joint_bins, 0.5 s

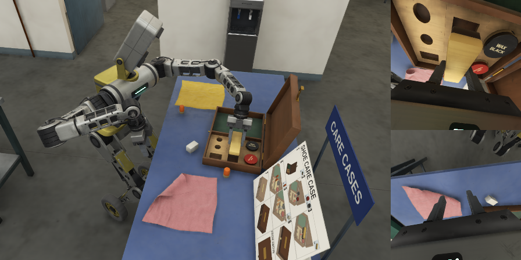R joints 135 66 -109 121 113 -90 20, 363 -246 162, 16 11 -98, -56 83 0, 50. L joints 100 23 -98 58 116 -68 -36, 611 83 81, 17 -43 -89, 93 37 0, 47. Torso joints 280. Base. Camera 992 -864 1037, -40 63 -66, 83 56 3

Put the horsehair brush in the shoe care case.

128 128 128 128 128 128 128 115 129 128 119 130 134 135 125 86 128 128 128 128
